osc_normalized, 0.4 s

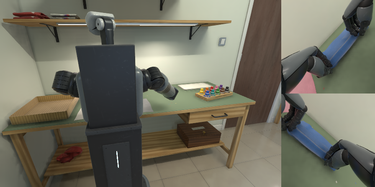R 667 -240 18, 0 -1 -100, 100 7 0, 0, tips 17 41 124, 25 59 124, 6 53 126, -13 50 121. L 670 -64 18, -1 -1 -100, -96 27 0, 0, tips 17 -37 124, 24 -52 125, 6 -51 125, -13 -47 121. Base. Camera -621 -19 489, 92 -17 -36, -19 -98 -2

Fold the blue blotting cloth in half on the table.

[0.004, -0.001, 0.014, 0.000, 0.000, 0.000, 1.00, 0.007, 0.020, -0.013, -0.001, -0.015, -0.007, 0.000, -0.010, -0.005, 0.001, -0.007, 0.000, 0.003, -0.003, 0.019, 0.000, 0.000, 0.000, 1.00, 0.006, -0.014, -0.009, -0.006, 0.009, -0.001, 0.000, 0.010, -0.002, 0.000, 0.000, 0.000, 0.000, 0.000, 0.000]
